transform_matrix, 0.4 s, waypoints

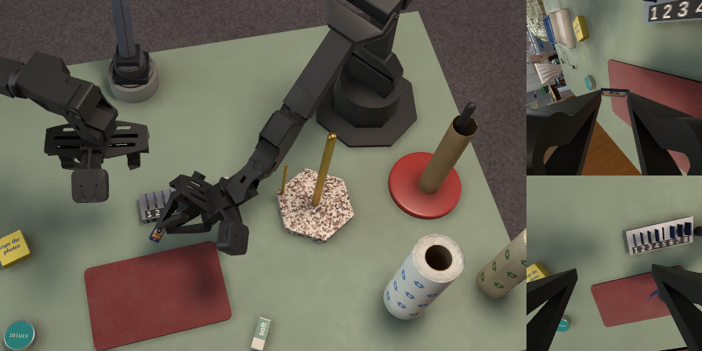R 286 -4 184, -1 0 -100, -1 100 0, 66. L 362 84 101, 26 -77 -58, 1 60 -80, 23. Camera 777 196 1149, -44 5 -90, 4 100 3
right matrix: -1.000 -0.014 -0.012 0.286 -0.014 1.000 0.000 -0.004 0.012 0.000 -1.000 0.184; gripper: 0.066
left matrix: -0.965 0.010 0.263 0.362 -0.205 0.600 -0.773 0.084 -0.165 -0.800 -0.577 0.101; gripper: 0.023

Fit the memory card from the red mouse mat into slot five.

right matrix: -1.000 -0.014 -0.010 0.287 -0.014 1.000 0.000 -0.004 0.010 0.000 -1.000 0.185
left matrix: -0.941 -0.268 0.204 0.348 -0.323 0.549 -0.771 0.084 0.095 -0.792 -0.603 0.105; gripper: 0.019
